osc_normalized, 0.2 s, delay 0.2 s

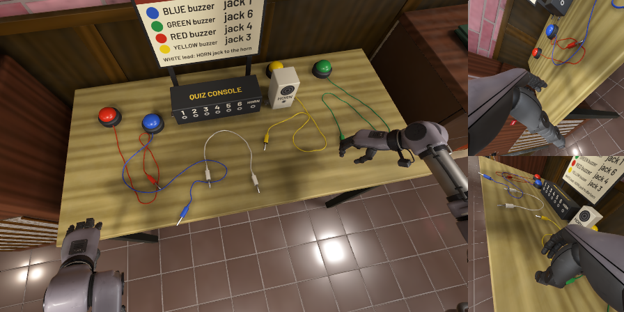R 417 -488 106, -11 13 -98, 76 65 0, 36, tips 15 21 124, 23 72 125, 5 73 125, -11 40 66, -27 37 59. L 329 376 131, 4 40 -92, -100 6 -2, 96, tips 15 12 123, 26 -105 124, 5 -106 125, -16 -106 122, -40 -102 103. Base. Camera 217 -14 818, 39 -10 -92, -24 -97 0

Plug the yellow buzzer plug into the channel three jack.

[0.000, 0.000, 0.000, 0.000, 0.000, 0.000, 0.23, 0.000, 0.000, 0.000, 0.000, 0.000, 0.000, 0.000, 0.000, 0.000, 0.000, 0.000, 0.000, 0.000, 0.000, 0.000, 0.000, 0.000, 0.000, 0.000, 0.000, 0.000, -1.00, 0.000, 0.000, 0.000, 0.000, 0.000, 0.000, 0.000, 0.000, 0.000, 0.000, 0.000, 0.000, 0.000, 0.000, 0.000, 0.064, 0.065, 0.169]
